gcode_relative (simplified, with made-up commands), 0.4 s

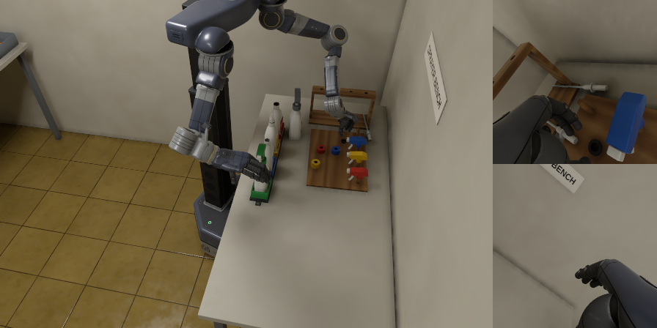R 383 -502 411, 39 15 -91, 85 31 42, 96, tips 15 -12 123, 21 106 124, 4 106 125, -13 107 122, -28 104 102. L 467 232 82, 0 0 -100, -28 -96 1, 37, tips 15 -21 124, 23 -72 125, 6 -72 125, -10 -40 66, -22 -39 60. Base. Camera 821 -1241 1331, -37 60 -71, 87 50 -3

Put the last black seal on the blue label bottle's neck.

T2 G91 G1 X1.9 Y4.3 Z-4.3 A0.0 B0.2 C0.9 S36.8
